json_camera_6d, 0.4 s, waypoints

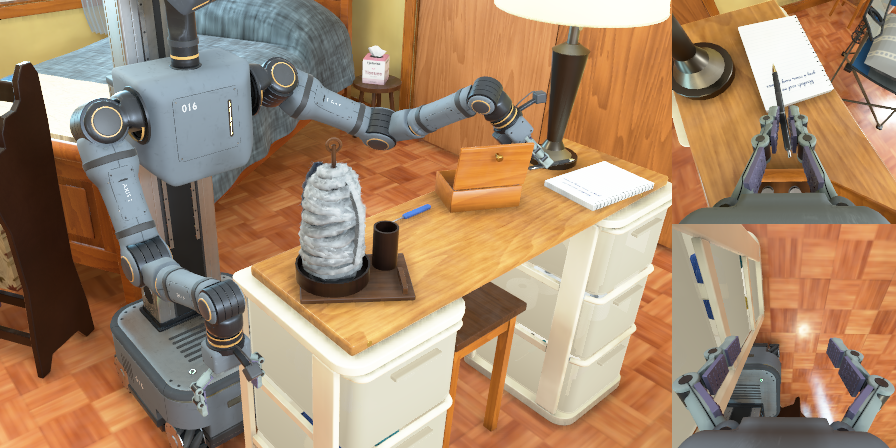R -201 332 1302, -1 86 51, -78 31 -55, 106. L 486 -153 1605, 69 56 45, 22 43 -88, 12. Camera 1462, 1 -86 -51
{"right": {"position": [-0.201, 0.332, 1.302], "rotation": [0.630, 0.400, -0.666, -0.777, 0.310, -0.548], "gripper": 0.106}, "left": {"position": [0.486, -0.153, 1.605], "rotation": [0.687, -0.706, -0.172, 0.221, 0.428, -0.876], "gripper": 0.012}}

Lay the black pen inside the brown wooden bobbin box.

{"right": {"position": [-0.199, 0.249, 1.254], "rotation": [0.630, 0.398, -0.667, -0.777, 0.311, -0.548], "gripper": 0.106}, "left": {"position": [0.476, -0.153, 1.604], "rotation": [0.696, -0.698, -0.168, 0.223, 0.434, -0.873], "gripper": 0.000}}
